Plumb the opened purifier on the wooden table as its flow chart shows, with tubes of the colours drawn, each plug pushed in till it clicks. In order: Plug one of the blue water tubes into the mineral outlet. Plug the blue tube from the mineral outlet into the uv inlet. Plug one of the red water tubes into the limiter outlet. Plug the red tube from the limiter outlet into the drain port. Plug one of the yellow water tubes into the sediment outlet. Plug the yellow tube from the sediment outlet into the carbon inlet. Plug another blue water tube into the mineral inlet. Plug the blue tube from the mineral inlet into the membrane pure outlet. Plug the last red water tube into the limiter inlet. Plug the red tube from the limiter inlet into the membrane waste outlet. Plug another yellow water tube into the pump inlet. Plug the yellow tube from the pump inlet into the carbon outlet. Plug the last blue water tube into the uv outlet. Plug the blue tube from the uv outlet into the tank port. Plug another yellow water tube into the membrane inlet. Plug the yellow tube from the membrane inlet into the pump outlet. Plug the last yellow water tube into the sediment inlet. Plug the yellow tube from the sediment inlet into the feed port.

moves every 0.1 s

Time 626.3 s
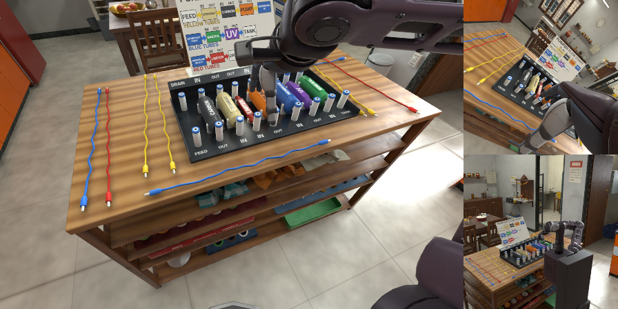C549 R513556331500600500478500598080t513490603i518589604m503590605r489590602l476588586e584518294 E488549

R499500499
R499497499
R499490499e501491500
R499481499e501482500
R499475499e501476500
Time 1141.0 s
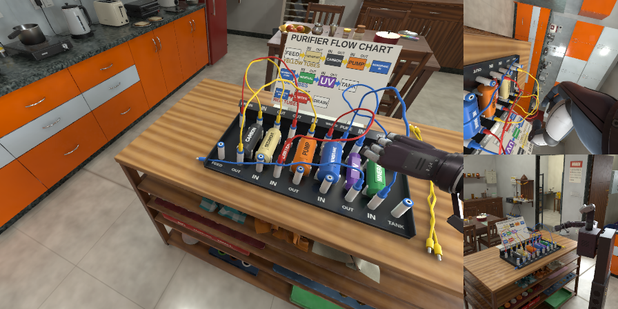C546 R577579330517547586404490524016t514519591i514559591m505536562r491534556l482533550e618559226 E510546

B508552488
B509557488
B510561487
B510565486
B510568485
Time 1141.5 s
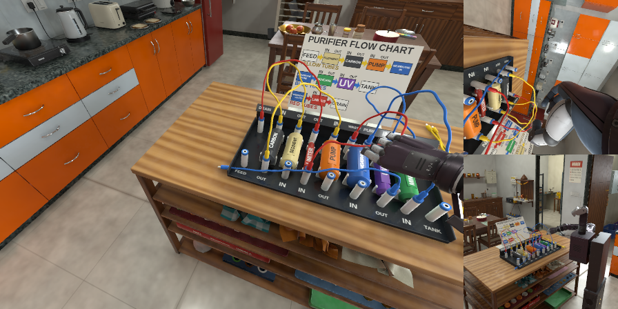C546 R577579330517547586404490524016t514519591i514559591m505536562r491534556l482533550e619559225 E510546

B511570485
B511572484
B512575483
B511574484
B512575484
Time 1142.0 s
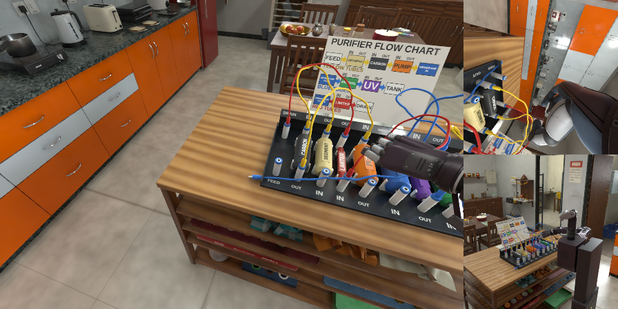C546 R577579330517547586403490524016t514519591i514559591m505536562r491534556l482533550e620558225 E510546

B512575484
B512574483
B511573484
B510570485
B510569485
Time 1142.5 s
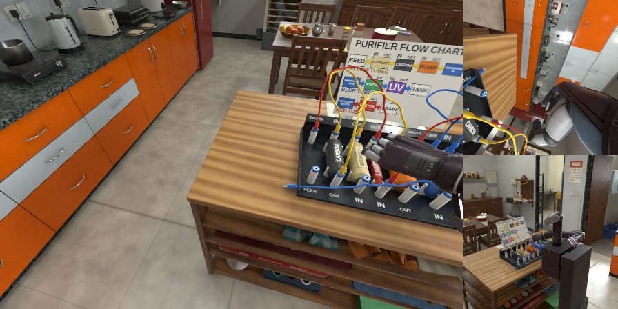C546 R578579329517547586404490524016t514519591i514559591m505536562r491534556l482533550e620558225 E510546

B510566485
B510563486
B509558487
B509555488
B508549489
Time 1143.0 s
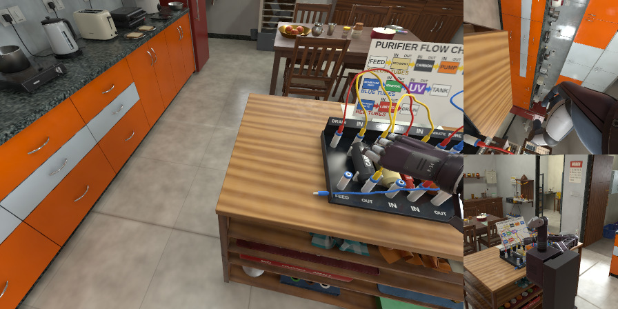C546 R578579329517547586404490524016t514519591i514559591m505536562r491534556l482533550e619558225 E510546

B507545490
B505538492
B504533493
B504527494
B503521495
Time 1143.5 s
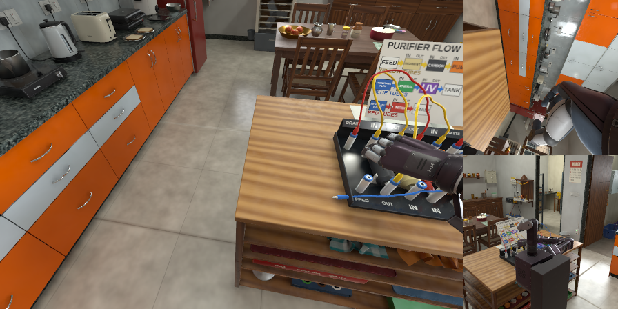C546 R578579329517547586404490524016t514519591i514559591m505536562r491534556l482533550e617558225 E510546

B502514497
B501508499
hold
hold
hold
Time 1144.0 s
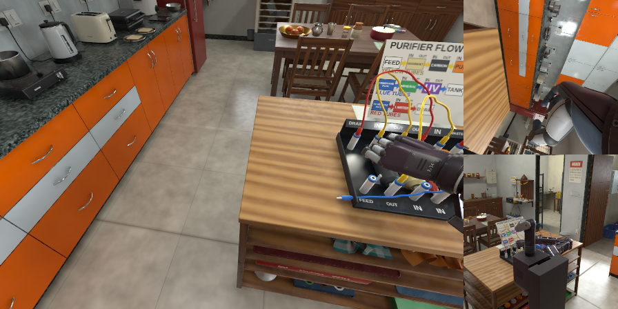C546 R578579330517547586404490524016t514519591i514559591m505536562r491534556l482533550e616558225 E510546

hold
hold
R500501502499501500500
R503503504497503501500t500501500
R506505507495507502500
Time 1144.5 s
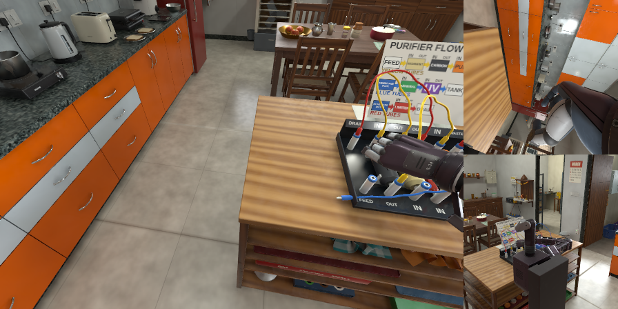C546 R579580331519550584404490528015t514520591i514559591m505536562r491534556l482533550e616559226 E510546

R509507510492510503500
R511510513490512503500
R513511514489514504500
R513511513489515504500
R512511512489515505500
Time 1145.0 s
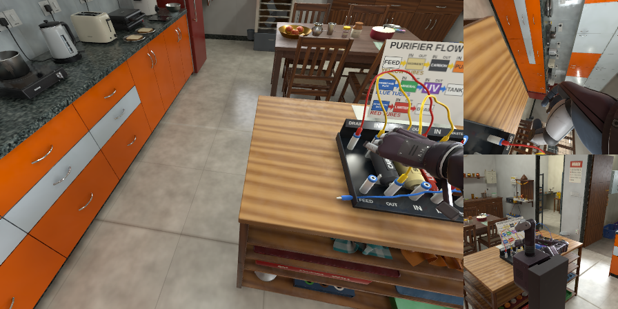C546 R586586337533566568414491551015t514520591i514559591m505536562r491534556l482533550e615565234 E510546

R511511511490515505500
R510511510490515505500
R509511509490515505500
R508511508491515505500
R507511507491515505500
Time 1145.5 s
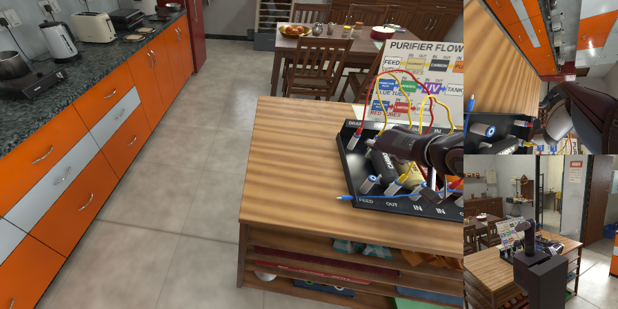C546 R592592341541580544432494573015t514520591i514559591m505536562r491534556l482533550e612571243 E510546

R506511507491516506500
R505511506491516506500
R504512506492516506500
R502514505492516506500
R501515505492515506500
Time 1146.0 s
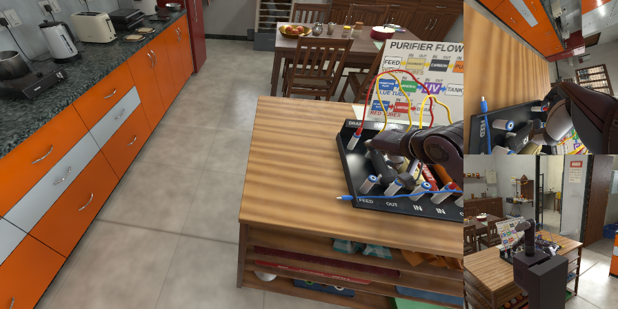C546 R595600343540590519456500590015t514520591i514559591m505536562r491534556l482533550e608575252 E510546

R500517504493515506500
R499521504493516506500
R497526503493516506500e493504512
R496531503493516506500e493503512
R496535503494515506500
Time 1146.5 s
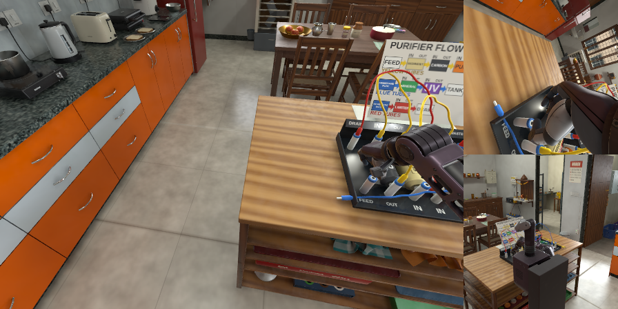C546 R594613345531595496483509598015t514520591i514559591m505536562r491534556l482533550e604578260 E510546

R496540503495514505500
R496544502496510504500
R496544501498507503500
R498536500499504501500
R499529499
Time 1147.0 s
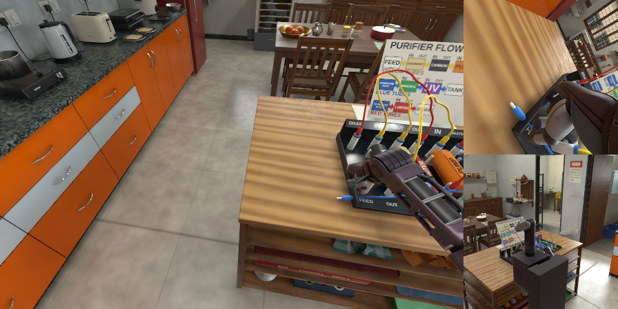C546 R593635345524596487497514599015t514520591i514559591m505536562r491534556l482533550e598586263 E510546

R499518499
R499510499
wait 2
R499499500
hold
R498500499
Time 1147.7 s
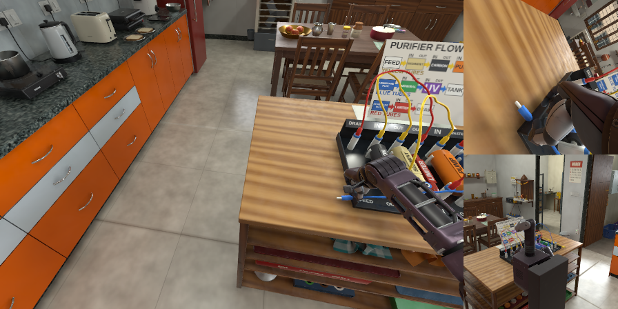C546 R593639345525596487496514599015t514520591i514559591m505536562r491534556l482533550e597589263 E510546

R498503499503503500500
R497507498505507500500
R496511497508511501500
R495515497509512501500
R497515497506509500500
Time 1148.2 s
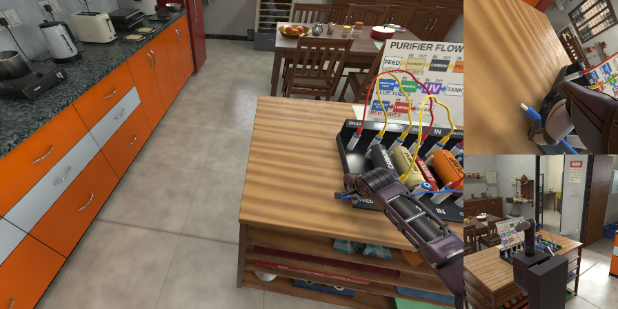C546 R591645345522597494512503599015t514520591i514559591m505536562r491534556l482533550e596593259 E510546

R498514498503505500500
R499511499
R499508500501501500500
hold
R499503499
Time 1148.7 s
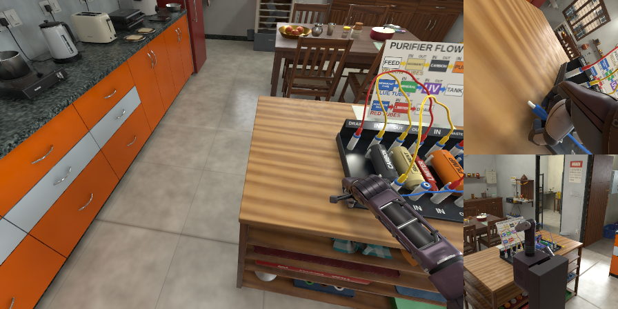C546 R592648345522597496515501599015t514520591i514559591m505536562r491534556l482533550e594596259 E510546

hold
Rt501504500i501496501
hold
Rt501504500i501495500
Ri500495500
Rt500502500i500495500
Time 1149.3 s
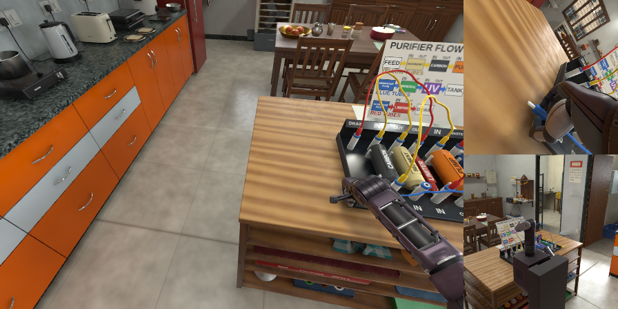C546 R592648345522597496515500599008t515524591i515554592m505536562r491534556l482533550e594596258 E510546

Ri500495500
Rt500502500i501495500
Rt500503500i501494500
Rt500503500i501494500
Rt500502498i500496497
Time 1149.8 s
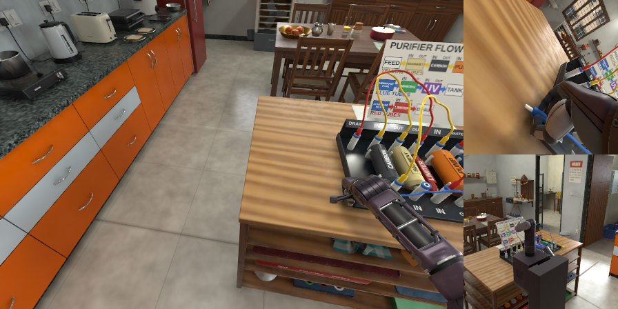C546 R592648345522597496515500599003t515526591i516549593m505536562r491534556l482533550e594596258 E510546

Rt501508495i502491493m500501498r500500498l500500498
Rt502515491i503486489m501500497
Rt502517490i503485489r500500497
R498503497t502518490i503484489m500500497l501500498
R498503494i503484490
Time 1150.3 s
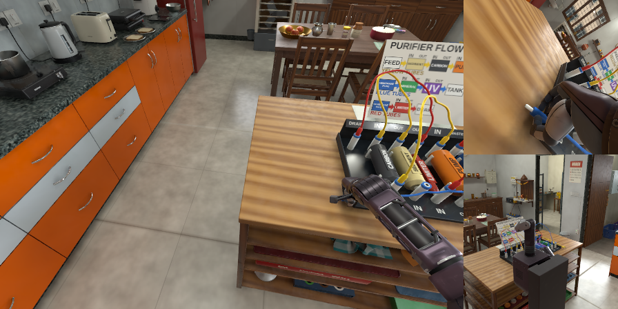C546 R592648345522597496515500599004t515526591i516548592m506536559r492534554l482533548e594596258 E510546

R498502490m500500497r500500498l501501498
R497501486r500500498l500500498
R497501483
R497501481499500500500m500500498r500500498l500500498
R500500481e510495486
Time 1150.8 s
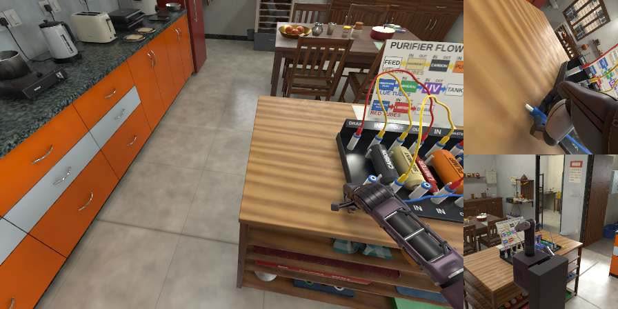C546 R590648338522597496515501599004t515526591i515548592m506536555r492534551l482533545e597596253 E510546

R504500481e512492485
R509499481m500501498r500500498l500501499e512492484
R513498481t501514492i502488493l500501499
R518499482r500501498
R523499482t502516491i503486490r500501498l500501499
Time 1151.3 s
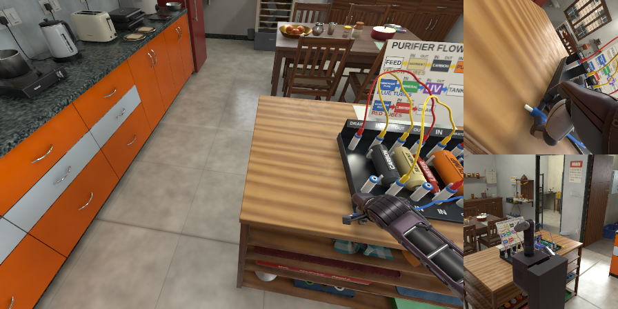C546 R596647329523597495514501599004t515526591i518548593m505537553r492534549l482534543e604591244 E510546

R517501486t501514493i500486491
R518502490t501515492i500485490r500501499
R512504493t502514493i502486491m500501500
R509503494t502509495i501491494r500501499
R506502495t502509496i501491495
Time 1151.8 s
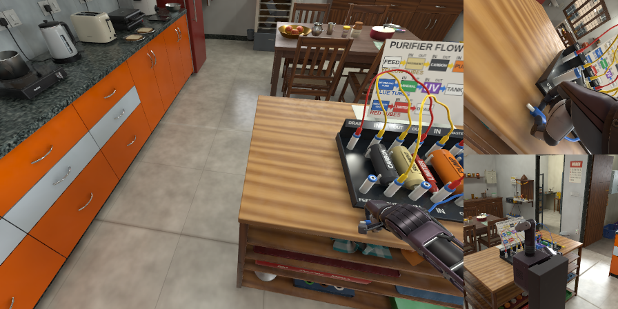C546 R602649324522597495515501599004t514526591i516548592m505538553r492536547l482535543e606589240 E510546

R504502496t502510495i501491494
Rt501512494i501490494
R501502499t502513493i502488493
Rt502515492i503486491
Rt502517491i503485490
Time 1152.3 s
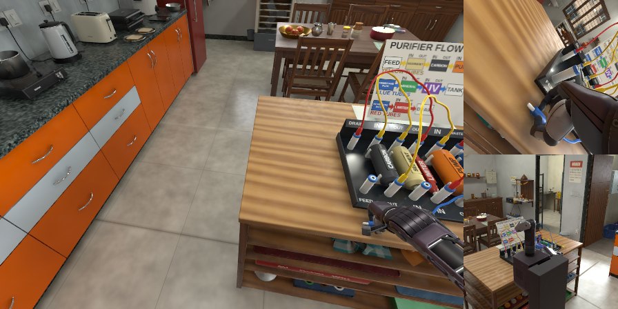C546 R604649324522597495515501599005t514526591i515548592m505538553r492536547l482535543e606588239 E510546

Rt502518490i503484489
R499503500
R499504500t502514493i503487492
Rt500505498i500495498
Rt500499500i499501500
